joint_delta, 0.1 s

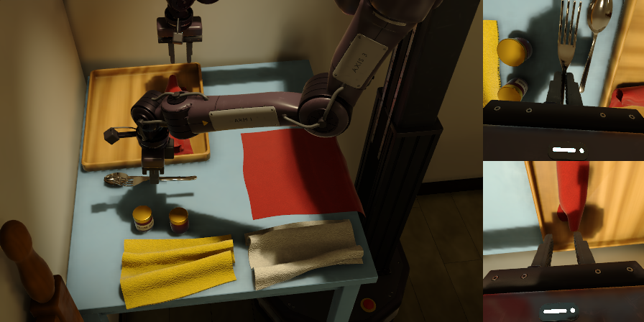R joints -6 7 2 96 -21 -86 -70, 428 -267 133, 5 -10 -99, 100 1 5, 32. L joints 15 0 -22 63 -12 -72 31, 510 86 71, 9 0 -100, -3 -100 0, 6. Torso joints 944. Base. Camera 405 903 1039, -8 -65 -75, -99 12 0

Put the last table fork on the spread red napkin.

R500500500500500500500500 L426522482619474461487498 B500500500
